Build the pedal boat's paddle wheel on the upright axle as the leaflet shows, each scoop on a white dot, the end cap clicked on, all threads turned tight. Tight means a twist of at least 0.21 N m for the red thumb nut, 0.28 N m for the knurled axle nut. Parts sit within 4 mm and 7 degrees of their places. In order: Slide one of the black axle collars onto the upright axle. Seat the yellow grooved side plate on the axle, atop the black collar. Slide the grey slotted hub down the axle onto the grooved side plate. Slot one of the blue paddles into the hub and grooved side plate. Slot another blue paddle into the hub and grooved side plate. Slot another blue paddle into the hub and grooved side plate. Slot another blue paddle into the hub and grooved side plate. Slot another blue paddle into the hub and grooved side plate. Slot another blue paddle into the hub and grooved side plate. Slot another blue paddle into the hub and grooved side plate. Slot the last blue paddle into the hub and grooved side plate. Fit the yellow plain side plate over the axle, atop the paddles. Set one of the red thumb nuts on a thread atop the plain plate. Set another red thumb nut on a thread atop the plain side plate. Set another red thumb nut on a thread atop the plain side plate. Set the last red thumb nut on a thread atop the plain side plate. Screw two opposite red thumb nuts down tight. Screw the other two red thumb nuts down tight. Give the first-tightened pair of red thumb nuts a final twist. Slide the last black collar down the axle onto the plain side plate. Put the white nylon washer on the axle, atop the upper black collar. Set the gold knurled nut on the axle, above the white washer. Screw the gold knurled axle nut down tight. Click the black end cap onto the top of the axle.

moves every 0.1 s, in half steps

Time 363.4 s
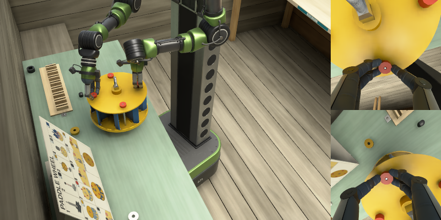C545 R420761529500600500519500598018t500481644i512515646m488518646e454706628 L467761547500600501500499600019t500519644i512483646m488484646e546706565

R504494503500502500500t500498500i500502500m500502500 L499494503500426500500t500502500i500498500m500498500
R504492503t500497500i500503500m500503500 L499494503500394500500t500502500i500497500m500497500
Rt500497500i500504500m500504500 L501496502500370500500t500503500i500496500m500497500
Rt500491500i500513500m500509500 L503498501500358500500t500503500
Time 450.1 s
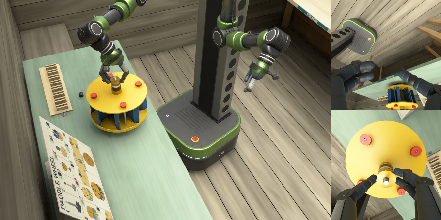C545 R443748538500600500400500509036t500473645i512525647m488526647e462692618 L581758536467594511466500406045t500532629i512470630m488469631e567744614

R503498505500520500500t500504499i500497499m500496499
R502500504500580500500t500508498i500493498m500493498
R500500504500620500500t500507498i500494498
R502498504500642500500t500508498i500494499
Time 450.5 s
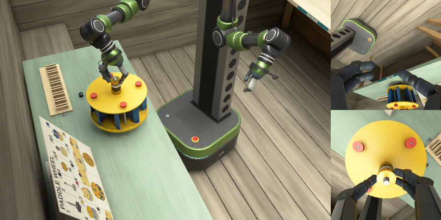C545 R443748538499600501411499546033t500474645i512525646m488525646e464700623 L581757536467594511466500406045t500532629i512470630m488469631e567744614

R502498504499650498500t500509497i500493498m500493498
R502498504499654498500t500510497i500492498m500493498
R501498502497650499500t500511497i500491498m500492498
R501496502498630501500
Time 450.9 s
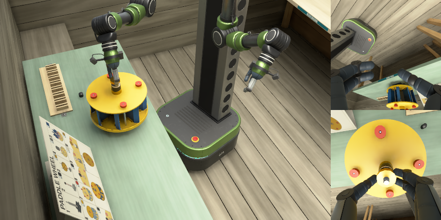C545 R443748538501600501477499597032t500475645i512525646m488524646e470714631 L581757536467594511466500406045t500532629i512470630m488469631e567744614

R501496502496598502500t500509498i500492499m500494499
R501496502496540502500t500503499i500497499m500498499
R501496502498482501500t500499500i500501500m500501500
R502496504501422502500t500498500i500502500m500502500
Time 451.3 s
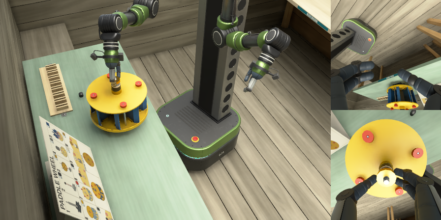C545 R443748538501600500496500600035t500473645i512526647m488525646e473717633 L581757536467594511466500406045t500532629i512470630m488469631e567744614

R502496504501382502500t500497500i500503500m500504500
R499496503498358501500t500496500i500503500m500504500
R498496501497350499500
R501496502498346496500t500498500m500502500
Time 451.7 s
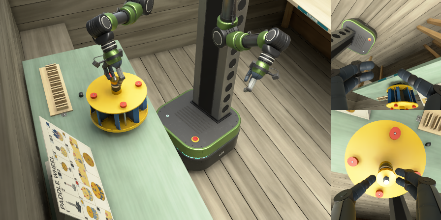C545 R443748538499600501427498568042t500470645i512529647m488529646e467709628 L581757536467594511466500406045t500532629i512470630m488469631e567744614

R501498502498350496500t500503501i500495500m500496501
R504496503498370496500
R504496505498404496500t500504500i500495500m500495500
R504496505499462498500t500501500i500499500m500499500
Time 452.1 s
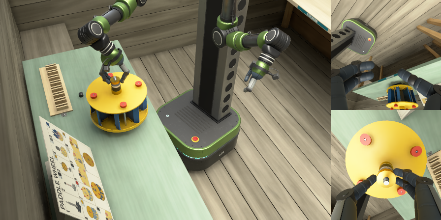C545 R443748538500600500400500505036t500472646i512525647m488526647e462693618 L581758536467594511466500406045t500532629i512470630m488469631e567744614

R502498504500520500500t500504499i500497499m500497499
R501500502500580500500t500509498i500493498m500493498
R499500503500620500500t500512496i500490497m500490497
R500498504500642500500
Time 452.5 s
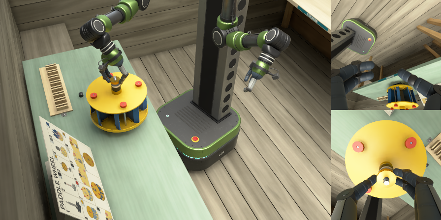C545 R443748538499600500407499537033t500474645i512524646m488525646e464700622 L581757536467594511466500406045t500532629i512470630m488469631e567744614

R500498504499650498500t500513496i500490497m500489497
R502498504497652499500i500490498
R502498504497650499500t500512497
R502496504498630501500m500490498
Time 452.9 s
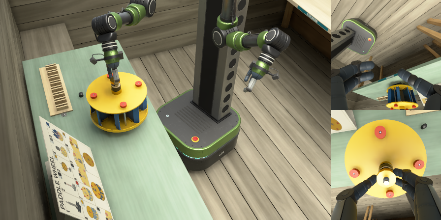C545 R443748538501600501477499597032t500474645i512524646m488524646e470714631 L581757536467594511466500406045t500532629i512470630m488469631e567744614

R503496501498602501500
R503496501498564501500
hold
hold
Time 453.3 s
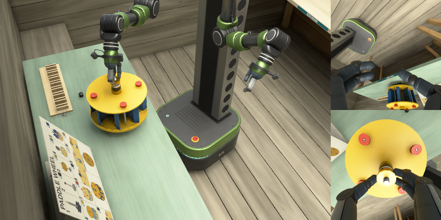C545 R443748538501600500513500599032t500474645i512524647m488524647e474717633 L581757536467594511466500406045t500532629i512470630m488469631e567744614

hold
hold
R504496503499476503500t500509498i500493498m500493498
R504496503499446503500t500503499i500497499m500498499
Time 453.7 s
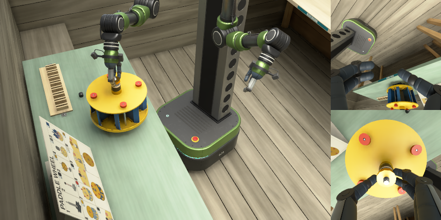C545 R443748538501600500512500599032t500474645i512524647m488524647e474717633 L581757536467594511466500406045t500532629i512470630m488469631e567744613

R504496503500406500500t500499500i500501500m500501500
R502496504500376500500t500498500i500502500m500502500
R499496503499358498500t500496500i500502500m500504500
R498496501497350499500t500496500i500503500m500505500
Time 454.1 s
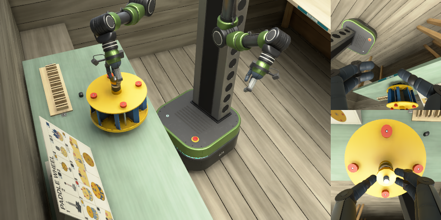C545 R444748538499600501453498588037t500472645i512527647m488526647e469712630 L582757536467594511466500406045t500532629i512470630m488469631e567744614

R498498501498346496500t500494500i500505500m500506500
R501498502498350496500t500503501i500495500m500495500
R504496503498370496500i500495500m500495500
R504494505498402496500
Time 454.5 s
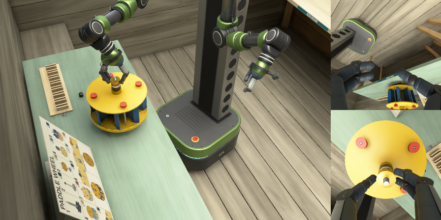C545 R443748538500600500401500515036t500472646i512525647m488525647e463696620 L581758536467594511466500406045t500532629i512470630m488469631e567744614

R503496505499462498500t500506500i500496500m500496500
R502498504500522500500t500505498i500496499m500496499
R500500504500580500500t500509497i500492498m500492498
R500500504500620500500t500512496i500490497m500489497
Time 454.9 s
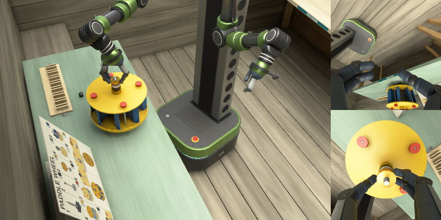C545 R443748538500600500402500520034t500473645i512524647m488525647e463695620 L581757536467594511466500406045t500532629i512470630m488469631e567744614

R500498504500642500500m500489497
R502498504500650500500t500513496i500490497m500489497
R502498504499652498500
R502498504497650499500
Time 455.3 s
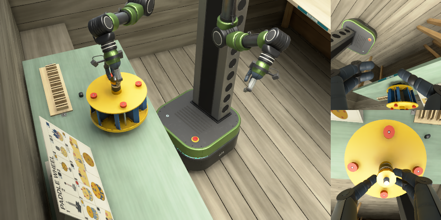C545 R443748538500600502457499590032t500474645i512523646m488524647e468711629 L581758536467594511466500406045t500532629i512470630m488469631e567744614

R502496504496630500500
R504496503496598502500t500510497i500492498m500492498
R504496503498538501500t500503499i500497499m500497499
R504496503499480503500t500499500i500501500m500501500
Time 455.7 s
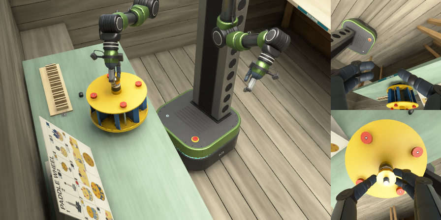C545 R443748538501600500504500600034t500473645i512524647m488524647e474717633 L581757536467594511466500406045t500532629i512470630m488469631e567744614

R504494503501422502500t500498500i500502500m500502500
R501494502501382502500t500497500i500503500m500504500
R499496503500358500500t500496500i500504500m500505500
R498496501497348499500i500506500m500506500
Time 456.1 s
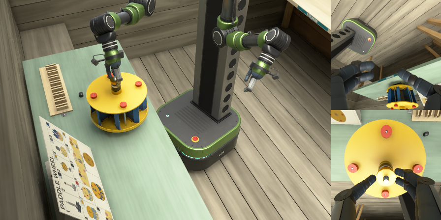C545 R444748538499600502443498582042t500469645i512528647m488528647e469712630 L582757536467594511466500406045t500532629i512470630m488469631e567744614

R500498500498346496500t500498500i500505500
R501498502498350496500t500504500i500495500m500495500
R504496503498372496500i500495500m500495500
R504496505498404496500t500505500i500495500m500495500
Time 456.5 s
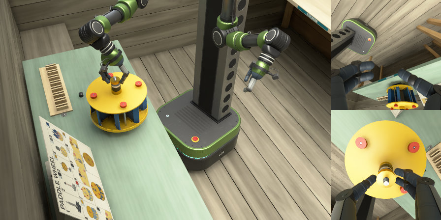C545 R443748538499600500401499516037t500472645i512527647m488526647e463696620 L581758536467594511466500406045t500532629i512470630m488469631e567744614

R503496505499462498500t500504500i500495500m500495500
R501498506502520499500t500502499i500498499m500498499
R500500504500578500500t500507498i500494498m500493498
R500500504500618500500t500512496i500492497m500490497
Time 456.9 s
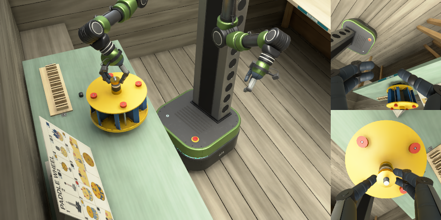C545 R443748538499600500404499528033t500474645i512523646m488525646e463695620 L581757536467594511466500406045t500532629i512470630m488469631e567744614

R502500504500642500500t500511497m500492498
R502498504499652498500t500511497m500491498
R502498504497654499500i500494499
R502498504497650499500t500512497i500493499m500490498
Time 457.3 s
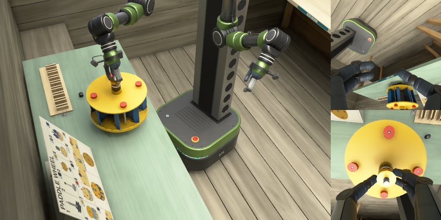C545 R443748538500600501457499590032t500474644i512523646m488524646e468711629 L581757536467594511466500406045t500532629i512470630m488469631e567744614

R504498503498630501500
R504496503496602502500
R504498503496564502500
hold
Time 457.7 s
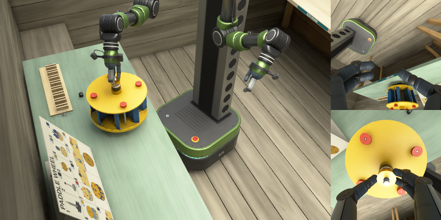C545 R443748538501600500511500599032t500475645i512523646m488524647e474717633 L581757536467594511466500406045t500532629i512470630m488469631e567744614

hold
R503498501500504500500
hold
hold
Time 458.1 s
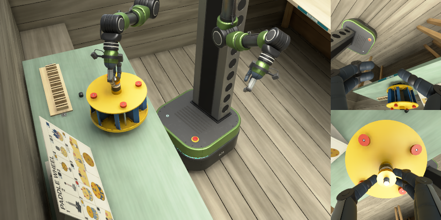C545 R443748538501600500514500599032t500475645i512523646m488524647e474717633 L581757536467594511466500406045t500532629i512470630m488469631e567744613

hold
R504496503500476500500t500506499i500496499m500495499
R505496502500448500500t500499500i500499500m500499500
R504496503500408500500t500499500i500501500m500502500
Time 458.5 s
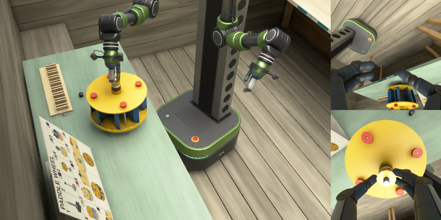C545 R443748538500600501498499600034t500473645i512523646m488525647e473717633 L581757536467594511466500406045t500532629i512470630m488469631e567744614

R504496503498376501500t500498500i500503500m500503500
R502496504497356499500t500497500i500504500m500504500
R501496502497348499500t500495500i500506500m500506500
R500496500498346496500t500496500i500506500
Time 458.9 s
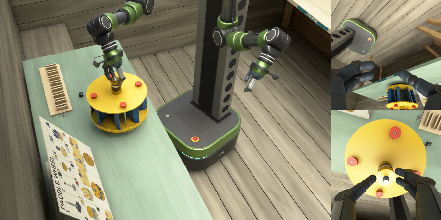C545 R443748538499600501427498568043t500469645i512529647m488530647e467709628 L582757536467594511466500406045t500532629i512470630m488469631e567744614

R501498502498350496500t500504500i500496500m500495500
R502496504498372496500t500504500i500495500m500494500
R504496505498404496500t500504500
R504496505499462498500t500504501i500495500m500495500
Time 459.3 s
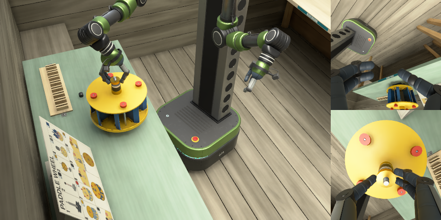C545 R443748538500600500400500505036t500472645i512526647m488526647e462693619 L581758536467594511466500406045t500532629i512470630m488469631e567744614

R502498504500520500500m500499500
R499500503500578500500t500501500i500499500m500498499
R499500503500618500500t500504498i500496499m500494498
R502498504500642500500t500509496i500494498m500490497
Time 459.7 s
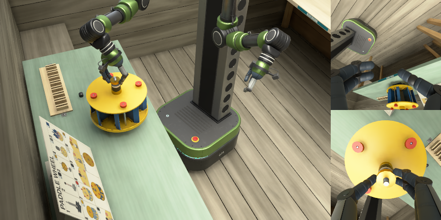C545 R443748538499600501411499546033t500474645i512523646m488525647e464700622 L581757536467594511466500406045t500532629i512470630m488469631e567744614

R503498505499652498500t500512496i500492498m500489497
R504496505497654499500t500512496i500493498m500489497
R504496503497650499500t500512497i500492498m500488497
R504496503498630501500
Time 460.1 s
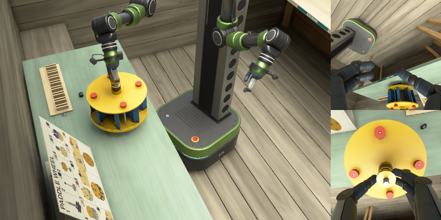C545 R443749538501600502477499597032t500475645i512522646m488525646e470714631 L581757536468594511466500406045t500532629i512470630m488469631e567744614

R504496503496598502500t500509498i500494499m500491498
R504494500496538502500t500503499i500498499m500497499
R504494500498480501500t500499500i500501500m500501500
R505494502500422500500t500498500i500502500m500502500
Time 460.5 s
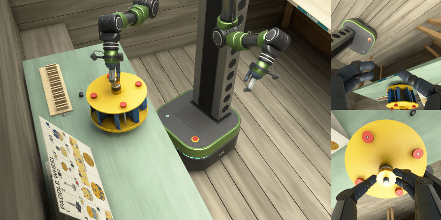C545 R443748538500600501496499600035t500473645i512524647m488526647e473717633 L581757536467594511466500406045t500532629i512470630m488469631e567744613

R504494503500382500500t500497500i500503500m500503500
R502496504498358501500t500496500i500503500m500505500
R498496501497350499500t500495500i500506500m500505500
R498498501496346497500t500497500
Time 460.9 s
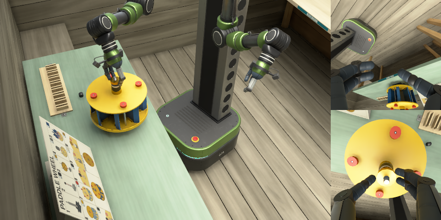C545 R444748538499600501427499568044t500468645i512529647m488530647e468710628 L582757536467594511466500406045t500532629i512470630m488469631e567744614

R499498503498350496500t500504500i500500499m500495500
R502496504498370496500t500504501i500499500m500495500
R504494505499402498500t500504500i500499500m500495500
R504496505499462498500t500505500i500501500m500495500
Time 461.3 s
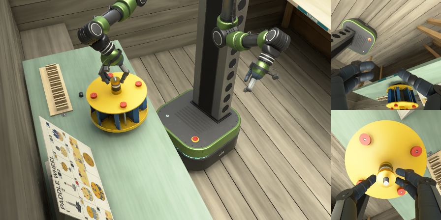C545 R443748538500600500400500505039t500472645i512530646m488526647e462693619 L581758536467594511466500406045t500532629i512470630m488469631e567744614

R504498503500520500500t500501500i500499500m500499500
R499500503500580500500t500504499i500497500m500496499
R500500504500620500500t500508498i500493499m500492498
R500500504499642498500t500512496i500490498m500489497
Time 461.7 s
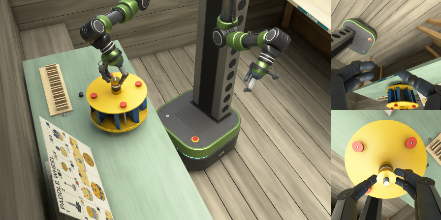C545 R443748538499600501411499546034t500474645i512526646m488525647e464700622 L581757536467594511466500406045t500532629i512470630m488469631e567744614

R502498504499650498500t500512496
R501498502499652498500t500513496i500492498m500490497
R501498502498650501500
R501496502498630501500
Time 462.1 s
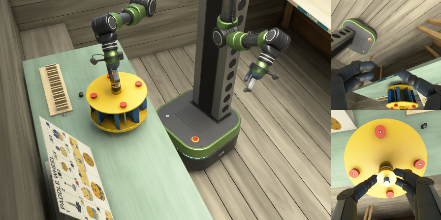C545 R443749538501600502477499597032t500475645i512525646m488524646e470714631 L581758536467594511466500406045t500532629i512470630m488469631e567744614

R501496502496602502500
R501496502496564502500
hold
hold
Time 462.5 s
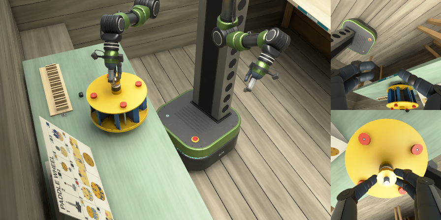C545 R443749538501600500513500599032t500475645i512525646m488524646e474717633 L581757536467594511466500406045t500532629i512470630m488469631e567744614

hold
hold
R502496504500476500500t500509498i500494499m500493499
R502494504500448500500t500503500i500498500m500497500
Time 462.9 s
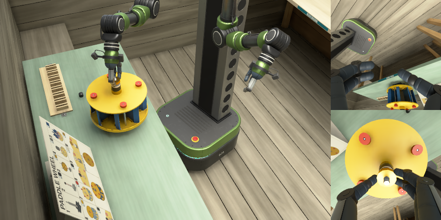C545 R443749538500600500508500600032t500475645i512525646m488524646e474717633 L581757536467594511466500406045t500532629i512470630m488469631e567744614

R502494504500408500500t500499500i500501500m500501500
R502494504500378500500t500498500i500502500m500502500
R500496504500358500500t500497500i500503500m500504500
R499496503497350499500t500496500i500503500m500505500
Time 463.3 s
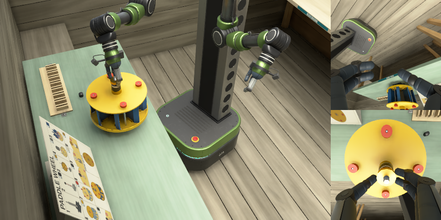C545 R444748538499600501443498582039t500472645i512528646m488527647e469712630 L582757536467594511466500406045t500532629i512470630m488469631e567744614

R499498503498346496500i500502500
R499498503498350496500t500504500i500496500m500495500
R502496504498370496500t500504500m500495500
R504496505498402496500t500504500m500495500
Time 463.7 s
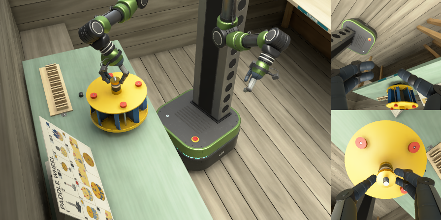C545 R443748538500600500401500516036t500472645i512526646m488525647e463696620 L581758536467594511466500406045t500532629i512470630m488469631e567744614

R504498505499462498500t500499500i500495500m500496500
R502498504500520500500t500504499i500498500m500497499
R499500503500580500500t500508498i500495499m500494498
R500500504500618500500t500511497i500494498m500491497
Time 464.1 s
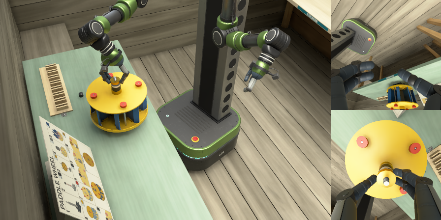C545 R443748538500600500404500528034t500473645i512524646m488525647e463695620 L581757536467594511466500406045t500532629i512470630m488469631e567744614

R500500504500642500500m500492498
R502498504500652500500t500511497m500492498
R502498504499654498500t500512497i500494499m500491498
R502498504497650499500i500493498m500490497
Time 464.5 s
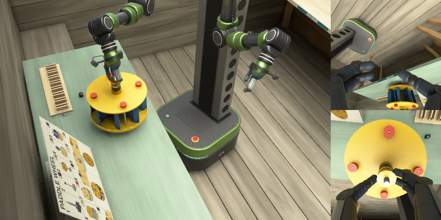C545 R443749538500600502457499590033t500474645i512524646m488524646e468711629 L581758536467594511466500406045t500532629i512470630m488469631e567744614

R502498504496630500500
R504498503496598502500t500509498i500495499m500492498
R504496503498540501500t500503500i500498500m500498500
R504496503499480503500t500499500i500501500m500501500
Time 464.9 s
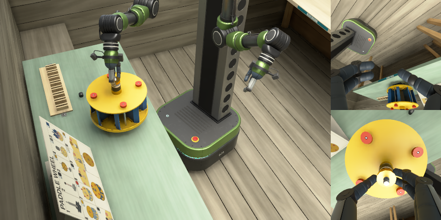C545 R443748538501600500504500600034t500473645i512524646m488525647e474717633 L581757536467594511466500406045t500532629i512470630m488469631e567744614

R504496503501422502500t500498500i500502500m500502500
R502496504500382500500t500497500i500504500m500504500
R499496503500358500500t500496500i500504500m500505500
R498496501497348499500i500505500m500505500
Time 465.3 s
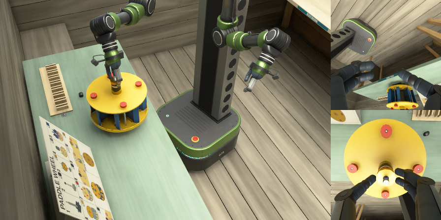C545 R444748538499600501443498582042t500469645i512528647m488529647e469712630 L582757536467594511466500406045t500532629i512470630m488469631e567744614

R500498500496346497500
R501498502498350496500t500504500i500495500m500495500
R504496503498372496500i500495500m500495500
R504494505498404496500t500505500i500495500m500495500
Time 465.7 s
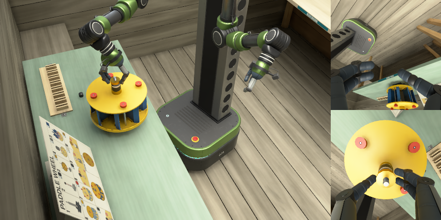C545 R443749538499600500401499516037t500472645i512526647m488526647e463696620 L581758536467594511466500406045t500532629i512470630m488469631e567744614

R504496505499462498500t500505500i500495500m500495500
R502498504500520500500t500502500i500499500m500499500
R500500504500578500500t500506498i500496498m500494498
R500500504500618500500t500510497i500492498m500490497
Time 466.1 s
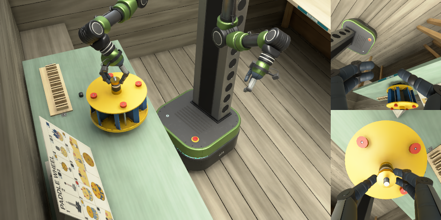C545 R443749538499600500402499520034t500474645i512524646m488526647e463695620 L581758536467594511466500406045t500532629i512470630m488469631e567744614

R500498504500642500500t500512496i500492498m500489497
R502498504499652498500t500512496i500492498m500489497
R503498505499654498500m500489497
R503498505497650499500
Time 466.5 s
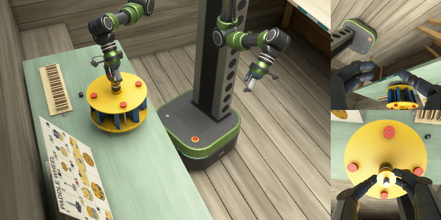C545 R443749538500600502457499590031t500475645i512522646m488524646e468711630 L581757536467594511466500406045t500532629i512470630m488469631e567744614

R504496503497630499500
R504496503496602502500
R504496503496564502500
hold
